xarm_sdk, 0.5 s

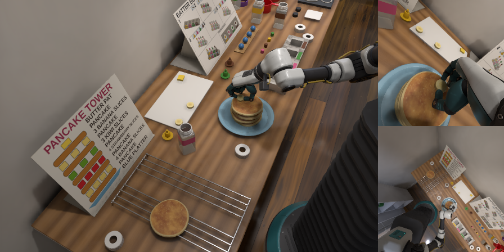R 395 -399 938, 0 0 -100, 86 -50 0, 12, tips 17 27 107, 17 65 108, 7 43 72, -9 40 64, -21 39 58. Base. Camera 658 367 1760, -5 -63 -77, -99 13 -4
arm.set_servo_cartesian([395.5, -399.5, 937.9, 179.8, 0.0, 59.8])
arm.set_gripper_position(110)
arm.move_thumb(17.4, 26.7, 106.9)
arm.move_index(17.4, 64.8, 108.3)
arm.move_middle(6.6, 43.4, 72.4)
arm.move_ring(-9.5, 40.2, 64.2)
arm.move_little(-20.8, 38.9, 58.3)
base.move(0.0, 0.0, 0.0)

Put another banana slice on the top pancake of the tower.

arm.set_servo_cartesian([395.6, -399.5, 938.1, 179.8, 0.1, 59.8])
arm.set_gripper_position(212)
arm.move_thumb(16.3, 19.3, 106.7)
arm.move_index(16.3, 74.7, 108.0)
arm.move_middle(6.6, 43.4, 73.9)
arm.move_ring(-10.4, 40.2, 65.7)
arm.move_little(-21.2, 38.9, 58.6)
base.move(0.0, 0.1, 0.0)
